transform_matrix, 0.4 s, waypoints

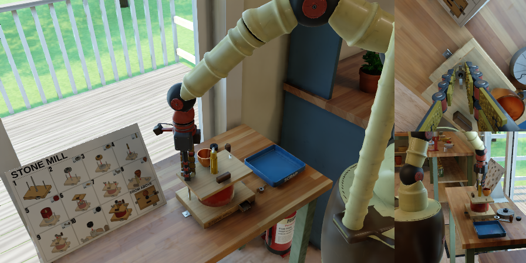R 334 539 153, 0 0 -100, 95 -32 0, 17. Camera -508 666 892, 81 -16 -56, -23 -97 -5
matrix: 0.322 0.947 0.003 0.334 0.947 -0.322 0.004 0.539 0.004 0.001 -1.000 0.153; gripper: 0.017

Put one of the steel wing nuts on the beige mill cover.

matrix: 0.315 0.949 -0.003 0.333 0.949 -0.315 0.007 0.539 0.006 -0.005 -1.000 0.153; gripper: 0.054
